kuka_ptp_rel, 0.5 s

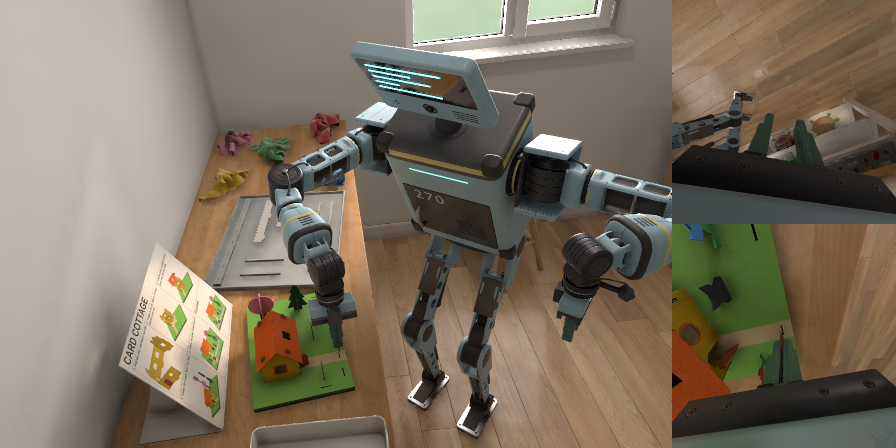R joints 114 21 -102 84 -93 66 17, 572 -57 65, 14 15 -98, -74 67 0, 2. L joints 124 93 -96 132 -89 92 -51, 331 417 152, 0 0 -100, 100 0 0, 30. Torso joints 417. Base. Camera 1228 554 1036, -62 -54 -57, -60 79 -10

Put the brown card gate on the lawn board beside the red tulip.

R: PTP_REL {A1 -0.66, A2 -0.12, A3 -0.28, A4 -0.31, A5 -0.51, A6 -0.58, A7 -0.01}
R: GRIP(0.0)
